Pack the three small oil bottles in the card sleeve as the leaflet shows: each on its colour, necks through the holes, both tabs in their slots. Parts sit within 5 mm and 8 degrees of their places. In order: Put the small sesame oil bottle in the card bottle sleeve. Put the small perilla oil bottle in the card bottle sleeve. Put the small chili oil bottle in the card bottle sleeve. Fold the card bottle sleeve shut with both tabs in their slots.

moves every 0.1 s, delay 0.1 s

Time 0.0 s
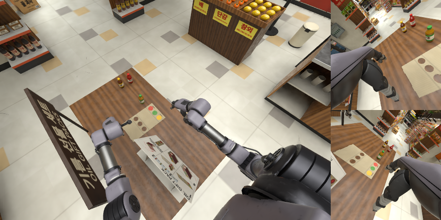C562 R518689344500600500433500574096t515488623i526605624m505606625r484606622l460602603e586648264 L423699325500600500567500426096t515512623i526395624m505394625r484394622l460398603e463633229 E458563

hold
E508500
E530500
E560499
E593499
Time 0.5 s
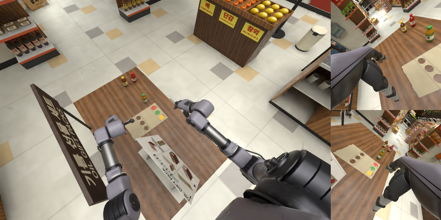C563 R524690341500600500436500577096t515488623i526605624m505606625r484606622l460602603e588648258 L428700326500600500564500423096t515512623i526395624m505394625r484394622l460398603e464634229 E461563

E621499
E640499
E649498
E647498
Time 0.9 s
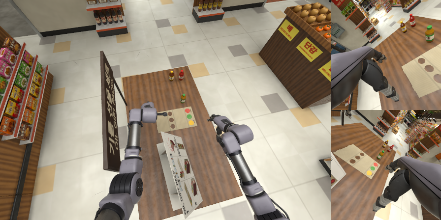C563 R573692318500600500476500597096t515488623i526605624m505606625r484606622l460602603e594650215 L480702347500600500524500403096t515512623i526395624m505394625r484394622l460398603e469636244 E491562

E633498
E609499
E579499
hold
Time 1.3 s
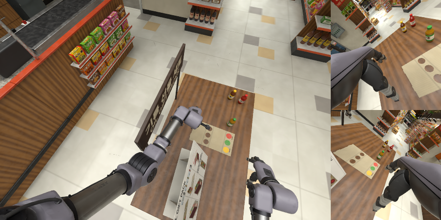C562 R610694263500600500536500593096t515488623i526605624m505606625r484606622l460602603e569652167 L551703340500600500464500407096t515512623i526395624m505394625r484394622l460398603e483638262 E524562

hold
hold
hold
hold
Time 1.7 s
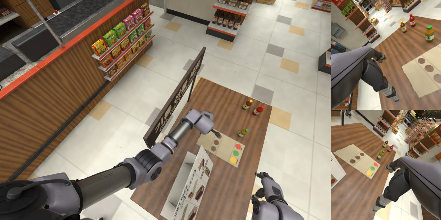C562 R610691246500600500549500587096t515488623i526605624m505606625r484606622l460602603e555650157 L563701330500600500451500413096t515512623i526395624m505394625r484394622l460398603e484635263 E530562

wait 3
B504497496
B511492491
B518486485
B524481479
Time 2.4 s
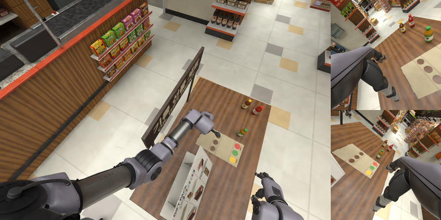C562 R615694246500600500550500586096t515488623i526605624m505606625r484606622l460602603e559652158 L568703332500600500450500414096t515512623i526395624m505394625r484394622l460398603e489638265 E530562

B530476474
B535472470
B539468465
B543466462
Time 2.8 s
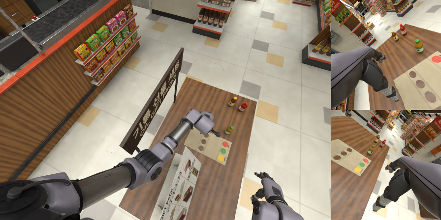C562 R612690248500600500551500586096t515488623i526605624m505606625r484606622l460602603e556648160 L566699333500600500449500414096t515512623i526395624m505394625r484394622l460398603e487634267 E530562

B547462458
B550459456
B552457454
B553456453
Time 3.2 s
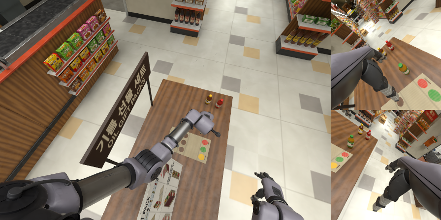C563 R612693244500600500551500586096t515488623i526605624m505606625r484606622l460602603e554651156 L566702330500600500449500414096t515512623i526395624m505394625r484394622l460398603e486637264 E530562

B554455452
B554455452
B552457453
B551458455
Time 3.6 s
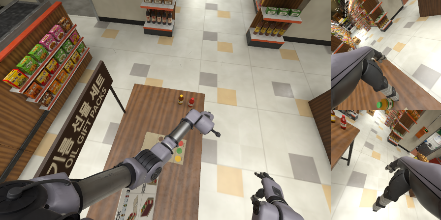C562 R613690247500600500552500585096t515488623i526605624m505606625r484606622l460602603e555648159 L568700333500600500448500415096t515512623i526395624m505394625r484394622l460398603e487634267 E530562

B547461458
B544464461
B540468465
B536472469
